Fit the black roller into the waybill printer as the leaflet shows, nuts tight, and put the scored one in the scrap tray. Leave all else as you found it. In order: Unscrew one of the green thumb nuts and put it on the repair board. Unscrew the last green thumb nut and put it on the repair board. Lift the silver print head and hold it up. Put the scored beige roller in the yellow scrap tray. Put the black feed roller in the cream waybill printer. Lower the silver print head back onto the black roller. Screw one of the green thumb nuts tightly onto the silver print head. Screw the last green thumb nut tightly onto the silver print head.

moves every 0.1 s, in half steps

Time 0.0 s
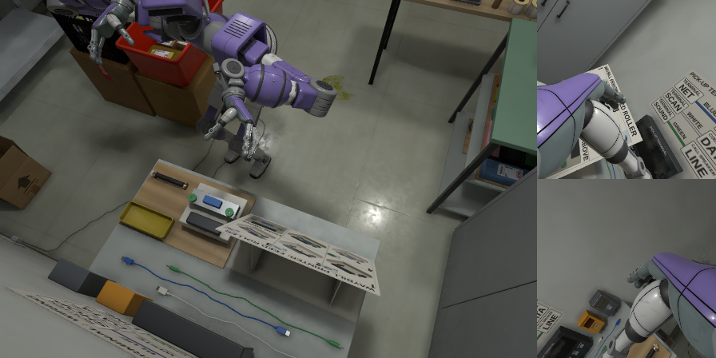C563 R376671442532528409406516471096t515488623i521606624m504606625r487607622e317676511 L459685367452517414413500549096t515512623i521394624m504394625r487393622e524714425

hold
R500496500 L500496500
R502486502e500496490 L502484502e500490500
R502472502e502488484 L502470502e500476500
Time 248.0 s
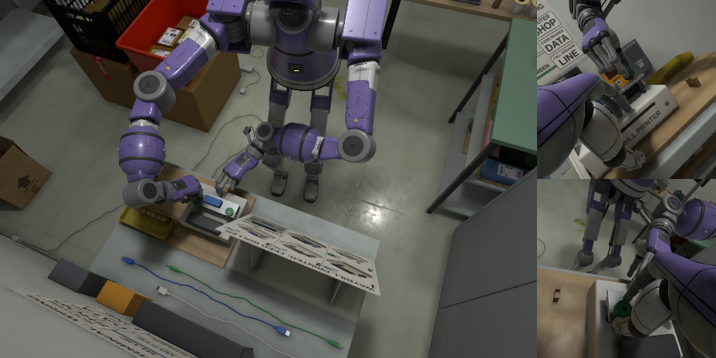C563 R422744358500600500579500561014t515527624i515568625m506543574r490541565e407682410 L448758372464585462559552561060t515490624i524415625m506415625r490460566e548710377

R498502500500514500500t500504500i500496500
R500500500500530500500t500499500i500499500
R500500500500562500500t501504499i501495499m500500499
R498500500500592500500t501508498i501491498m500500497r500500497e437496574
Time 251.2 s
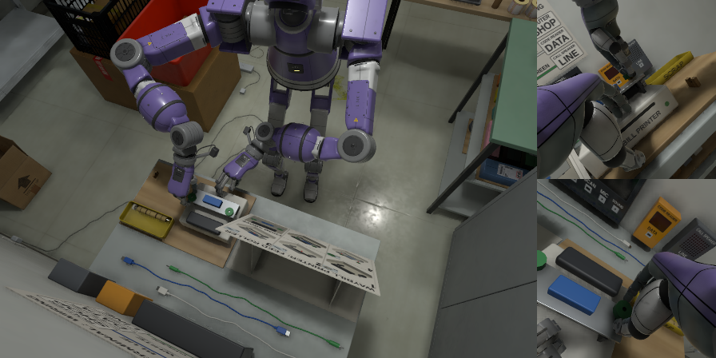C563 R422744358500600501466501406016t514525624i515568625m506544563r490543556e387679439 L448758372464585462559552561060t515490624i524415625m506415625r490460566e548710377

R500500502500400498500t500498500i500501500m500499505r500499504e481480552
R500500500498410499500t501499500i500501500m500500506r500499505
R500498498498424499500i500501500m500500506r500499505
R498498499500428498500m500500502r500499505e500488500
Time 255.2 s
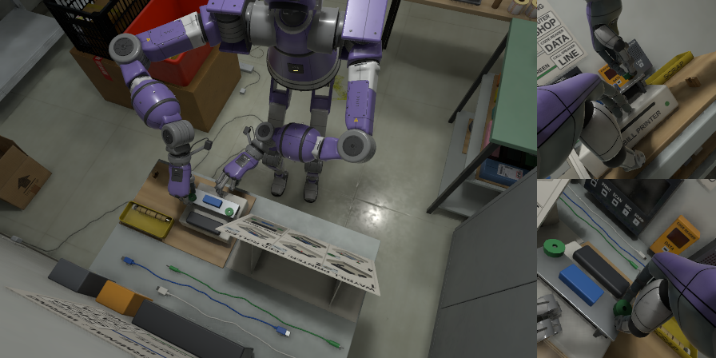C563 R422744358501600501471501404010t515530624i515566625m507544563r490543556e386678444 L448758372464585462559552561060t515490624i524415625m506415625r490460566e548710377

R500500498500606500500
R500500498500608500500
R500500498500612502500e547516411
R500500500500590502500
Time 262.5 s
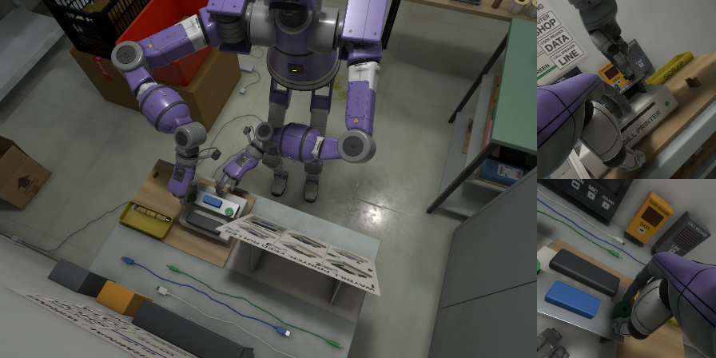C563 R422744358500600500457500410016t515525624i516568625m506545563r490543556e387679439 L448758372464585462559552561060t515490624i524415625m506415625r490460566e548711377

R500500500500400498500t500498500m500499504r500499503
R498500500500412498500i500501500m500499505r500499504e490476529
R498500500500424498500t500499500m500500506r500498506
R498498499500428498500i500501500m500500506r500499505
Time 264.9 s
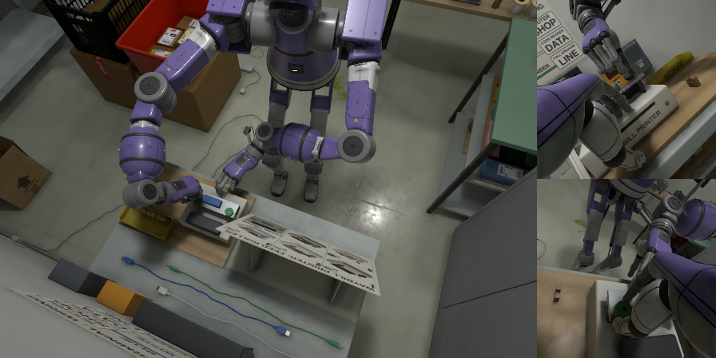C563 R422744358499600500579500561013t515527624i515567626m507544574r490541566e408683410 L448758372464585462559552561060t515490624i524415625m506415625r490460566e548710377

R500500500500518500500t501506498i501492498m500500499r500500498
R498500499500538500500t501511497i502489497m500500497r500500497
R498502500500572500500
R498500500500600500500i501489497m500500497r500500497e432496586
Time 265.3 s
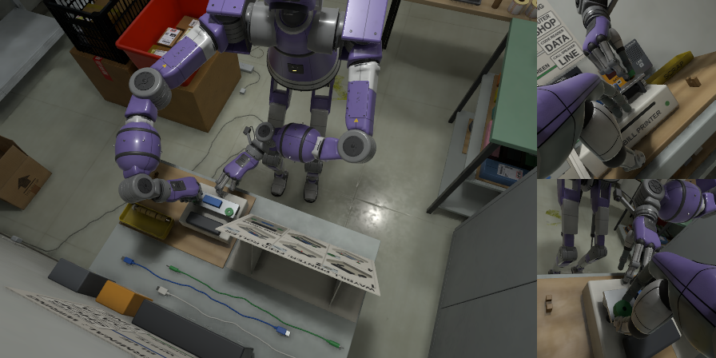C563 R422744358499600501594501534011t514529624i516565625m507544571r490541563e402683416 L448758372464585462559552561060t515490624i524415625m506415625r490460566e548711377

R498500500498610500500t502510498m500500497r500500497
R498500500498610499500m500500497
R498500500498610499500m500500497r500501497e452482592
R498500500500604498500m500500497
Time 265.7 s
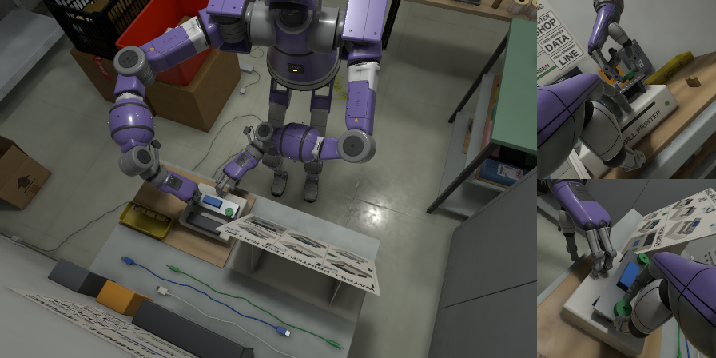C563 R422744358499600501589502455011t515529624i515565625m507544568r490541560e389680436 L448758372464585462559552561060t515490624i524415625m506415625r490460566e548711377

R498500500498590499500
R498500500498578499500m500500497r500501497
R500500500500572500500
R500500500500570500500
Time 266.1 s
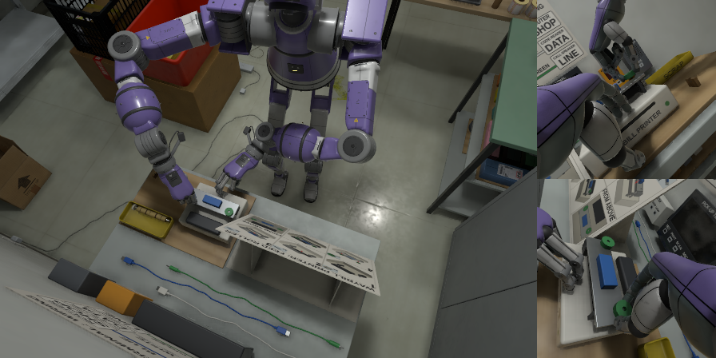C563 R422744358500600502547501412011t515529624i515565625m507544565r490542557e385676445 L448758372464585462559552561060t515490624i524415625m506415625r490460566e548711377

R500500500498570500500m500501498r500501499
R500502502500574500500
R500502500500584500500
R500500500498594500500
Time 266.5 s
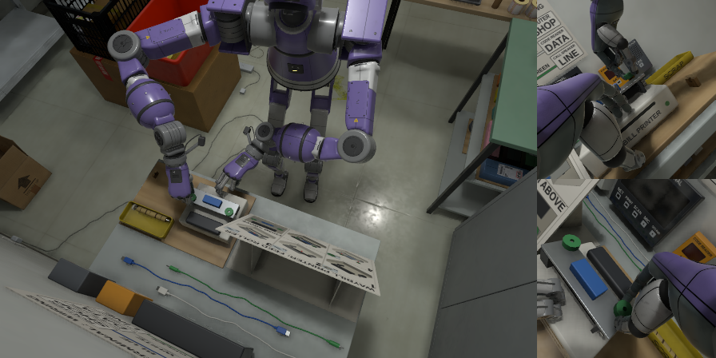C563 R422744358501600501493501400011t515529624i515565625m507545563r490543556e385677445 L448758372464585462559552561060t515490624i524415625m506415625r490460566e548710377

R500500500498604500500e520514444
R500500498500608500500
R500500498500610502500
R500500500500608502500e549516412
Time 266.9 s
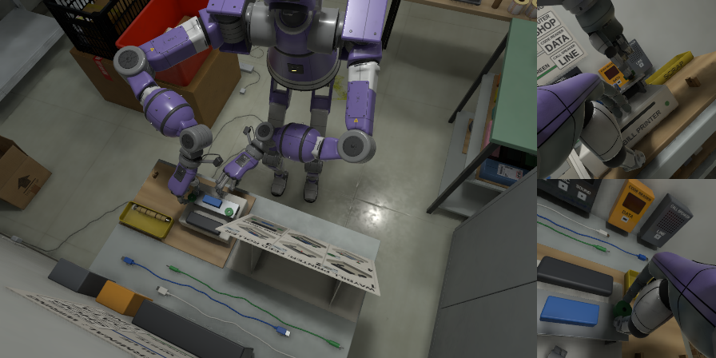C563 R422744358501600499425500434012t515528624i515564625m507545563r490543556e391681431 L448758372464585462559552561060t515490624i524415625m506415625r490460566e548711377

R500500500502574501500
R500500500502532501500
hold
hold
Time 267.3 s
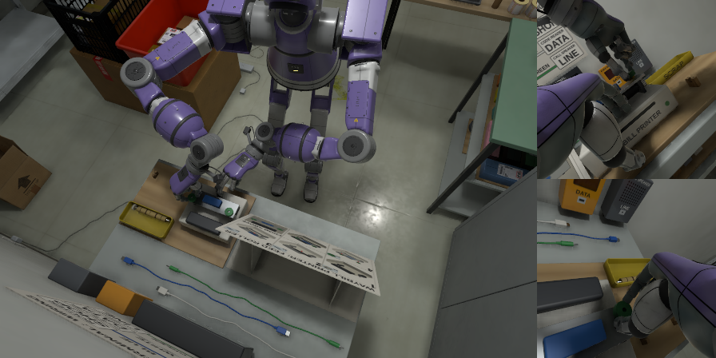C563 R422744358501600499407500463012t514528624i515564625m507545563r490543556e396682424 L448758372464585462559552561060t515490624i524415625m506415625r490460566e548710377

R500500500502490500500t502509498i501492498
R500500500500476500500t501504499i501497499
R500500500500446500500t500499500i500501500
R500500500500418500500t499499500i500501500e465486562
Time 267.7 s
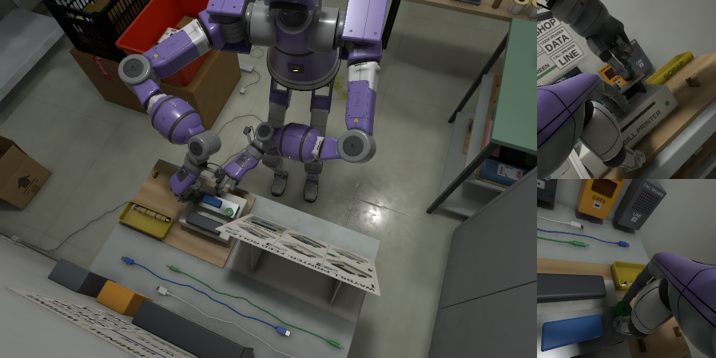C563 R422744358501600500417500444013t515527624i515566625m507545563r490543556e393682428 L448758372464585462559552561060t515490624i524415625m506415625r490460566e548710377

R500500500500404500500t499498500i500501500
R500500500500400498500t499498500i500502500
R500502500500398498500t499497500i500503500e474482566
R500500502500404498500t500497500m500500501
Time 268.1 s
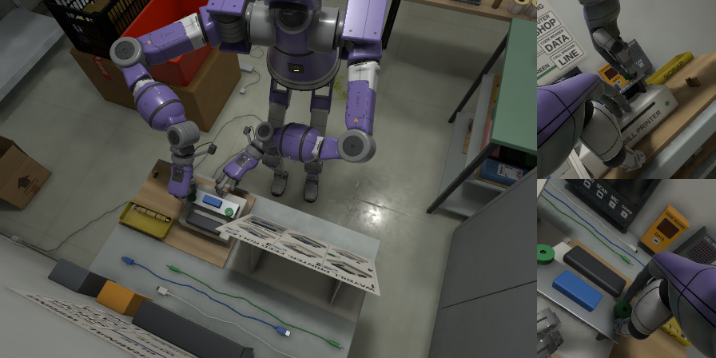C563 R422744358500600501475501403017t514525624i515568625m507545563r490543556e386678442 L448758372464585462559552561060t515490624i524415625m506415625r490460566e548710377

R498498500500412498500t500498500m500499503r500499503e490480529
R498500500500424498500i500501500m500499506r500499505
R498500499500430498500t501500500m500500506r500499505
R500500498500430498500m499500506r500499505
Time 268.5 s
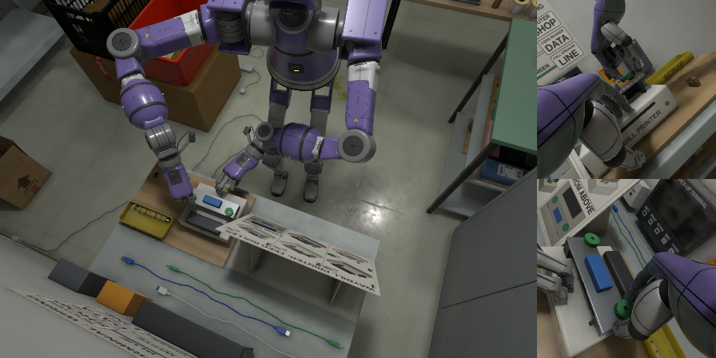C563 R422744358500600502534501406019t514523624i515570625m507544568r490542560e385675446 L448758372464585462559552561060t515490624i524415625m506415625r490460566e548710377

R500498498500430500500m499500506r500499505
R500500498500426500500m500500502r500499504e510528473
R502500500500414498500m500500502r500499503
R500500500500404498500m500500502
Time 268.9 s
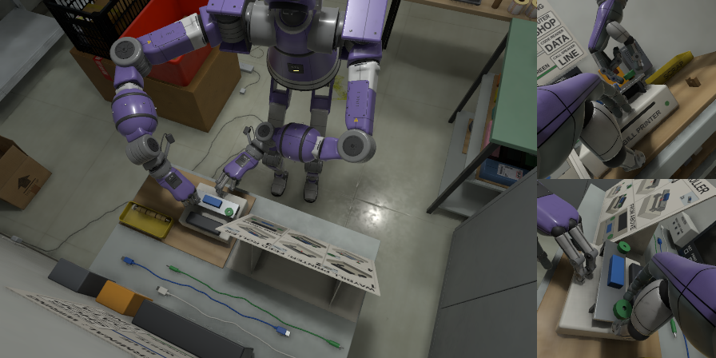C563 R421744358500600502579501439019t515523624i515570625m506544572r490541565e387680440 L448758372464585462559552561060t515490624i524415625m506415625r490460566e548710377

R501498498500398500500
R502500500500400500500
R502502500500398500500e555506411
R500502500500400502500
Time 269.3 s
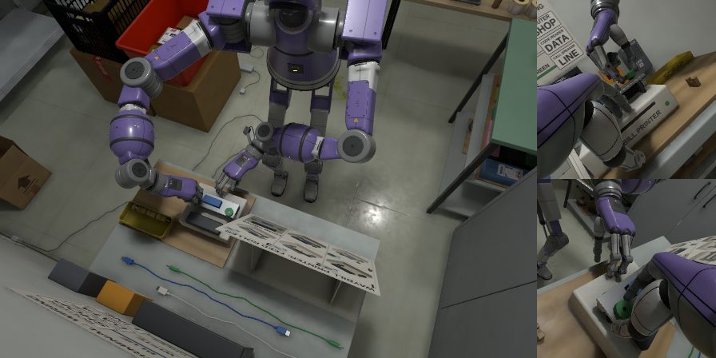C563 R422744358501600500600499510019t515523624i515570625m506543574r490540566e397684423 L448758372464585462559552561060t515490624i524415625m506415625r490460566e548711377

R500500500501400504500e568490414
R500498500500414502500
R500496500500452502500
R498500500
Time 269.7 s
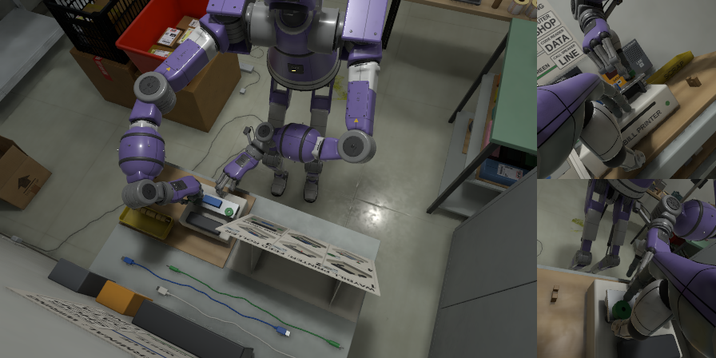C563 R422744358501600500578499562019t515523624i515570625m506543574r490540566e408683410 L448758372464585462559552561060t515490624i524415625m506415625r490460566e548711377

hold
hold
R500500500500502502500t500505500i500496500
hold
